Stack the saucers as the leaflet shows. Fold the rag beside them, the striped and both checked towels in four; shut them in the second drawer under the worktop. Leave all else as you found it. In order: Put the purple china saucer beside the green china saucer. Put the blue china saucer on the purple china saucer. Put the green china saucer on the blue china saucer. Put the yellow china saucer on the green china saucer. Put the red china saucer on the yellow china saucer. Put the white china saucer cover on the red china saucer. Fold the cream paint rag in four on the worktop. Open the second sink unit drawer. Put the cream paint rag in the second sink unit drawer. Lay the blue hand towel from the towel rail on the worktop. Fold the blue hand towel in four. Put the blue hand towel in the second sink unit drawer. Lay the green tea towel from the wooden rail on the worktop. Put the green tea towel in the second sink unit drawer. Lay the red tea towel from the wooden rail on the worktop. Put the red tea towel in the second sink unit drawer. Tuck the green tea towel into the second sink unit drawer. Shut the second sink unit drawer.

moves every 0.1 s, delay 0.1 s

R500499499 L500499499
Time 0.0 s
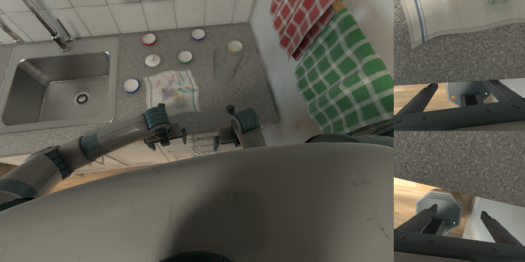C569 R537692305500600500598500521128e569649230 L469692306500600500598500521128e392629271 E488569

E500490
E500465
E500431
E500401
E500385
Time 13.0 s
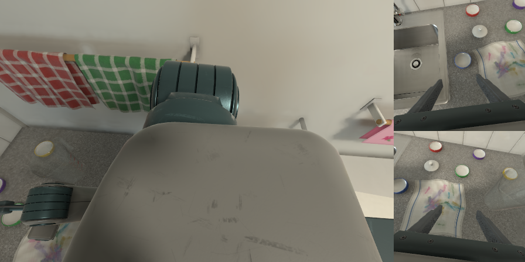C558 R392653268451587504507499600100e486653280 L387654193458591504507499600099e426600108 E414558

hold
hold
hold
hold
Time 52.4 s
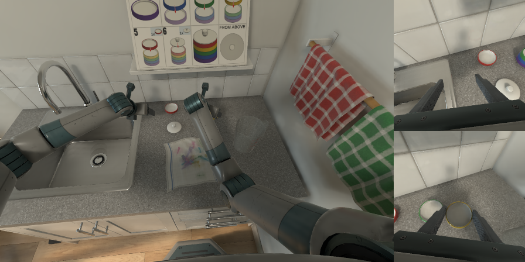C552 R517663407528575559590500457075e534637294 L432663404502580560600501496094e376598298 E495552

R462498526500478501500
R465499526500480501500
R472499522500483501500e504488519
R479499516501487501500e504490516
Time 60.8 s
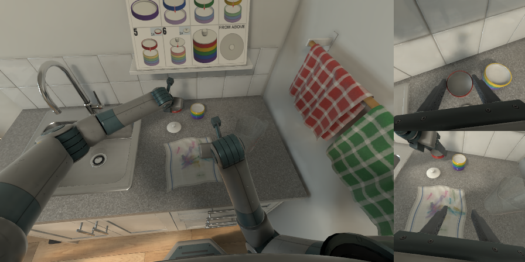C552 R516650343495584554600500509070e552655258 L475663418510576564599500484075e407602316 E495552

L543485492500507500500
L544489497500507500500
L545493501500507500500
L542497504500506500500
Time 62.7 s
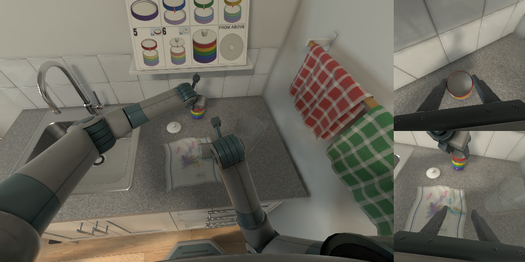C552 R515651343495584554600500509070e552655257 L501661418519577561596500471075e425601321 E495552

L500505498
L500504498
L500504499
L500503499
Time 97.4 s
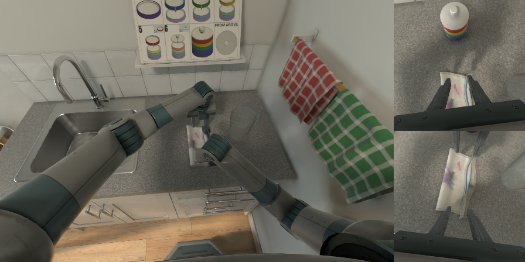C552 R511674343495593537599500513049e578648276 L502674396496598521599500515050e443601322 E495552

R503478488506503501500 L489477504502504500500
R503480488505503501500 L489479503e485490505
R503482489505502500500 L489481503501503499500
R503485491504502500500 L491484502501503499500
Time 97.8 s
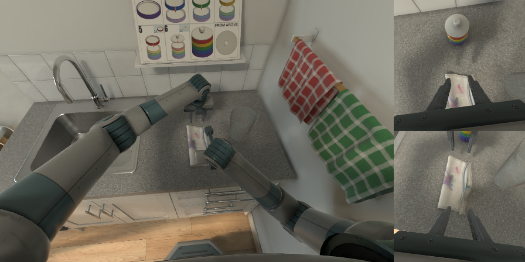C552 R512667340495590543599500510049e580648275 L499667397497597523599500511050e438599323 E495552

R502489493 L493488502
R501493495502501500500 L496492500
hold
hold
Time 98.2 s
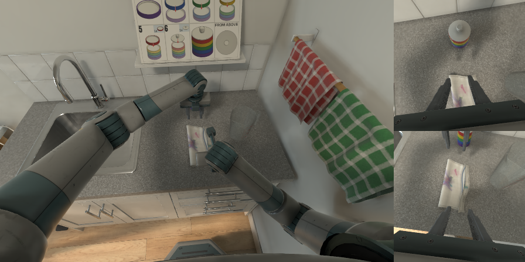C552 R513664338496589546600500509049e580649274 L497663398499597524600499508050e435597324 E495552

hold
L499499499
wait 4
R498499499
hold
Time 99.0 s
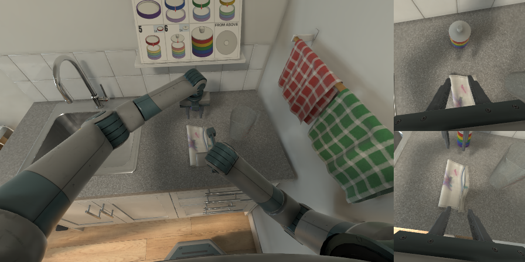C552 R513664338496589546600500509049e580649274 L497663398499597524600499508050e435597324 E495552

hold
hold
L499499498
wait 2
B500504500
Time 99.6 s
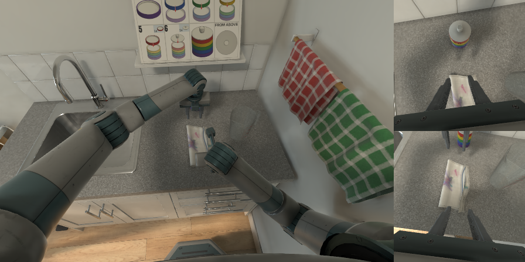C552 R513664338496589546600500509049e580649274 L497663398499597524600499508050e435597324 E495552

B500516500
B500531500
B500544500
B500552500
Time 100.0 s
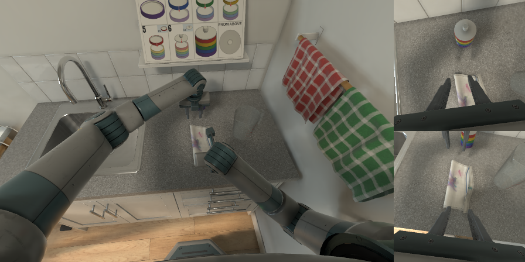C552 R511664338495589546600501509049e576649274 L495663398498597524600500508050e431597323 E495552

B500553500
B500545500
B500532500
B500516500
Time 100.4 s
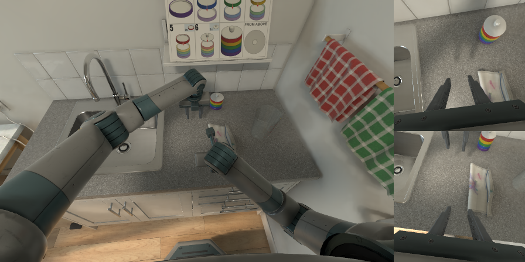C552 R514664338497589546600499508049e583649274 L498663398499597524600499508050e438597324 E495552

hold
hold
hold
hold
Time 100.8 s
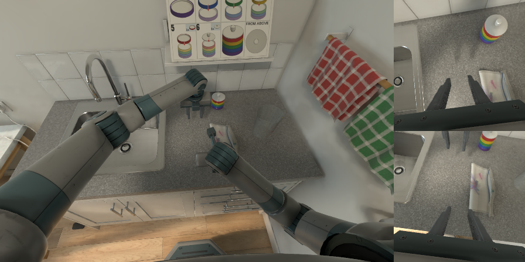C552 R512664338496589546600500509049e578649274 L496663398498597524600500508050e433597324 E495552

R495498499
hold
hold
hold
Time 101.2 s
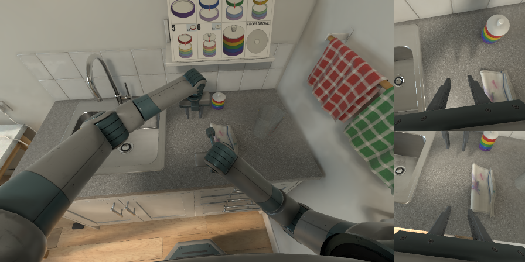C552 R513664338496589546600500509049e580649274 L497663398499597524600499508050e435597324 E495552

R503504488501500500500 L497497495501500500500
R505510475502500500500 L491496490
R507517459503500500500 L484494484502500500500
R509520450505500501500 L480492480503500500500
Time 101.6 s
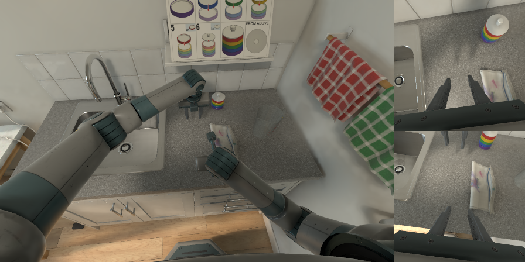C552 R514667332496588548600500509049e582650267 L494662395499597525600499508050e430599322 E495552

R511524446505500501500 L479491479504500501500
R511526448505501501500e533500446 L478491479504500501500
R512528457505506505500 L479491479503500501500
R512530467505512509500 L479492478503500501500
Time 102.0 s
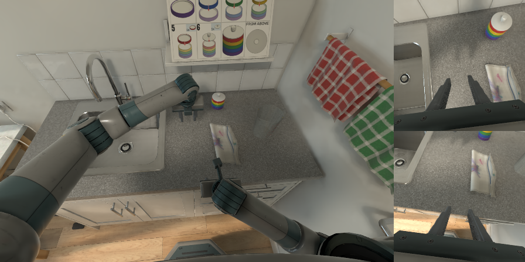C552 R518675316495585553600501507049e593651250 L487660389498595530600500508050e420601320 E495552

R512532476505516512500 L479492478503500500500
R511533481504517514500 L478492478503500500500
R512534484504518514500e518491453 L478491478503500500500
R512534485505518514500e515490456 L478492478503500501500
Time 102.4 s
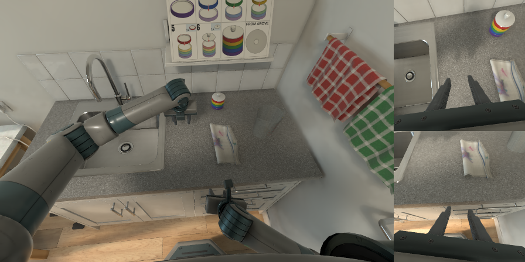C552 R522686309494581558598516488049e600648231 L480657382498594533600499508050e410603316 E495552

R513534485505518514500 L479492478503500501500
R513534485505518514500 L480493477503500501500
R513533485505518514500 L480494476503500501500e474501488
R514533486505518515500 L481495476503500500500e475501488
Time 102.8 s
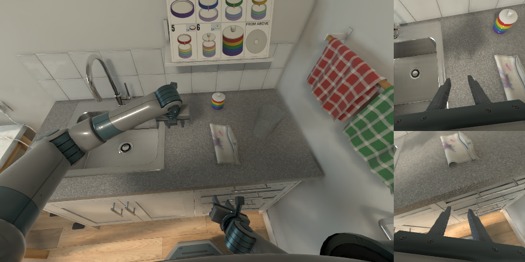C552 R526698305494577563589533469049e602645217 L474655375497593537600500508050e401605312 E495552

R515533489504517515500 L481496475503500500500
R517533494504517516500 L482497475503500500500
R520532498504516516500e500492476 L482498474503500501500
R521532501505516517500e498493479 L483499474
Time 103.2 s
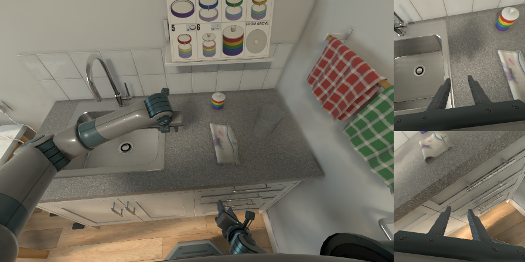C552 R532709303493573568574549455049e602642207 L468654368497591541600500508050e393605307 E495552

R522532502505516517500e495494481 L483499474503500501500
R522532503505516517500e490497480 L483499474
R523532503504516517500e485499480 L483499474503500500500
R523531504505515517500e479501480 L483499473503500500500
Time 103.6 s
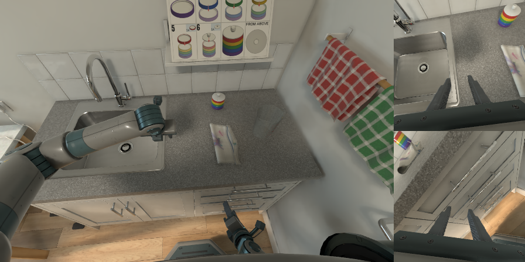C552 R539720304493567574554565446049e600641200 L462654359496590544600500508050e386607302 E495552

R524532504504515517500 L483500473503500500500
R526532506504515517495 L483499474503500500500
R530534510504515517500e450508482 L483499474503499500500
R533536515504514516493e434512486 L483499474
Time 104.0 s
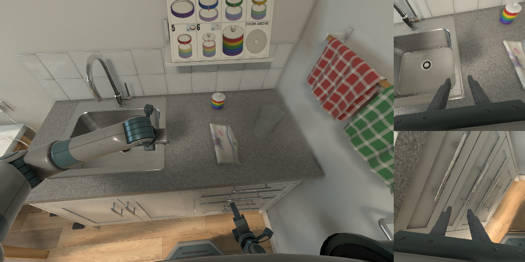C552 R547730307493562578530576443044e589642194 L456654351496588547600500508050e379608295 E495552

R534535516503512515500e430514496 L485499476502500501500
R533533516502510513500 L485499478502500501500
R528526514502509511500 L489499482502500501500
R522520512501507508500e473511518 L492499486
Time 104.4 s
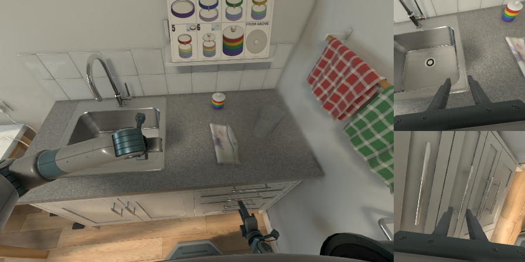C552 R559742313493558581511581443039e569647195 L452654344496587549600500508050e374608290 E495552

R514512507501504505500e488507513 L496499491501500500500
R508506503500502502497
R503502500500501501500
hold
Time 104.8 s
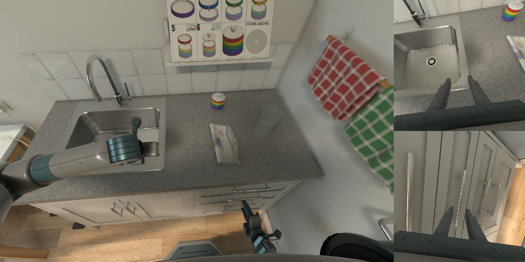C552 R562745315493557582505582443036e566648198 L450654342496587550600500508050e372608288 E495552

hold
R500499500
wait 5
R501500500
hold
hold
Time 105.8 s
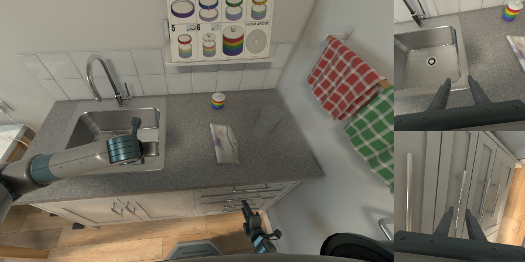C552 R562745315493557582505582443036e566648198 L450654342496587550600500508050e372608288 E495552

hold
R502505506
R502509513
R502513519
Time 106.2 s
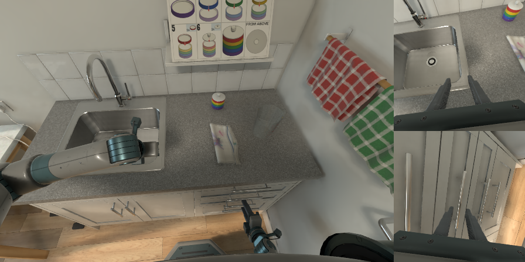C552 R562746317493557582505582443036e565649200 L450654342496587550600500508050e372608288 E495552

R503514521
R503515521
R503514520
R502510514
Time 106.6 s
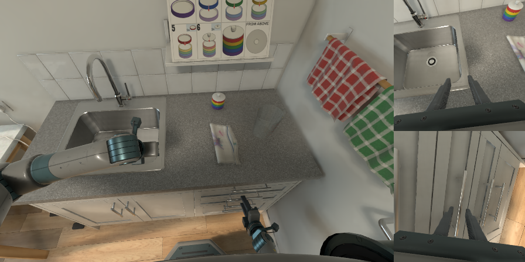C552 R563751324493557582505582443036e563653209 L450654342496587550600500508050e372608288 E495552

hold
hold
hold
hold
R500499499500500500464
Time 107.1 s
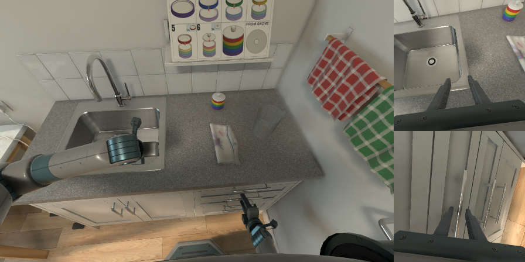C552 R563753326493557582505582443036e563653212 L450654342496587550600500508050e372608288 E495552

hold
hold
hold
hold
hold
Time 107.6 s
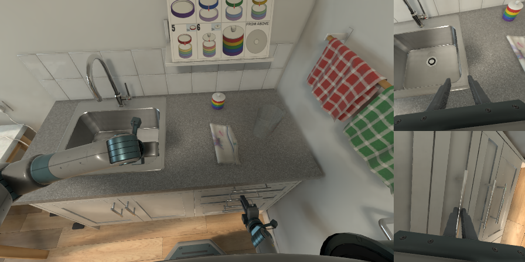C552 R563752326493557582505582443012e563653211 L450654342496587550600500509050e372608288 E495552

hold
R501500493
R502500486
R502500477
R503500469
R503500462
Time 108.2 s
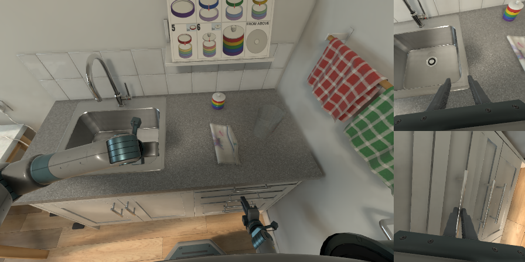C552 R564752322493557582505582443012e561652207 L450654341496587550600500508050e372608287 E495552

R504500460e491492475
R503500464e491493478
R503500468
R503500469
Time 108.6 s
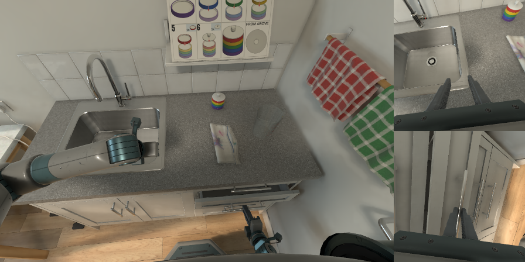C552 R565752311493557582505582443012e558650201 L450653342496587550600500509050e372608288 E495552

R503500468
R503500467
R503500467
R503500467
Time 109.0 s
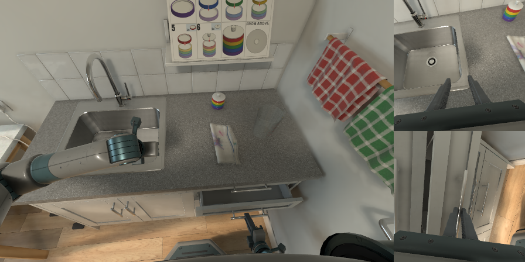C552 R565752300493557582505582443012e556647194 L450653342496587550600500508050e372608288 E495552

R503500468
R503500468
R503500468
R503500467
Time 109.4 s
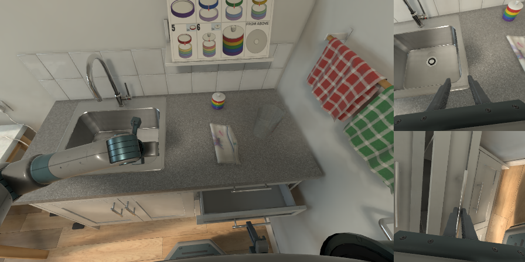C552 R566752290493557582505582443012e554645189 L450653342496587550600500509050e372608288 E495552

R503500467e493492487
R503500467
R503500468
R503500468
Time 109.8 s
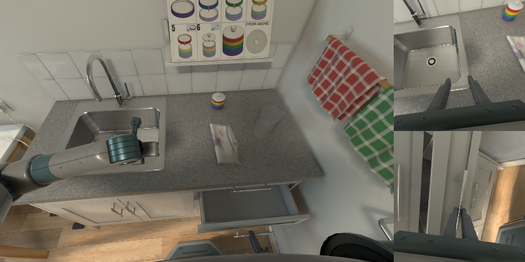C552 R567752280493557582505582443012e552642185 L450654342496587550600500508050e372608288 E495552

R503500468
R503500470
R502500473
R502500478
